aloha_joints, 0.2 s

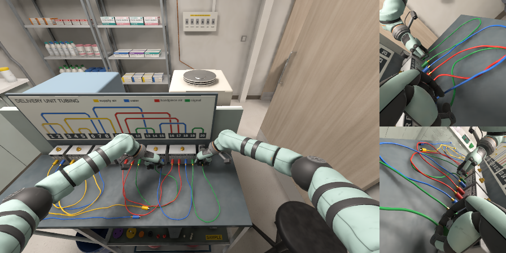R joints 61 32 -70 63 120 -59 -44, 509 -62 43, 0 0 -100, 5 100 0, 0, tips 17 31 90, 16 45 92, 6 38 53. L joints 42 43 -45 80 108 -73 -34, 481 163 58, 0 0 -100, -16 99 0, 6, tips 14 -26 90, 15 -54 92, 5 -37 62. Torso joints 360. Base. Head 0 38. Camera 91 1 641, 77 0 -64, 0 -100 0
[0.740, 0.748, -0.790, 1.403, 1.888, -1.279, -0.591, 0.08, 0.014, -0.026, 0.090, 0.015, -0.054, 0.092, 0.005, -0.037, 0.062, 1.065, 0.558, -1.228, 1.107, 2.102, -1.029, -0.776, 0.00, 0.017, 0.031, 0.090, 0.016, 0.045, 0.092, 0.006, 0.038, 0.053, 0.360, 0.000, 0.000, 0.000, 0.000, 0.662]

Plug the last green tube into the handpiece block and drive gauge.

[0.746, 0.739, -0.791, 1.382, 1.893, -1.283, -0.600, 0.08, 0.014, -0.026, 0.090, 0.015, -0.053, 0.092, 0.005, -0.037, 0.062, 1.076, 0.517, -1.207, 1.008, 2.136, -1.066, -0.824, 0.00, 0.015, 0.036, 0.088, 0.017, 0.040, 0.089, 0.006, 0.037, 0.053, 0.360, 0.000, 0.000, 0.000, -0.001, 0.660]
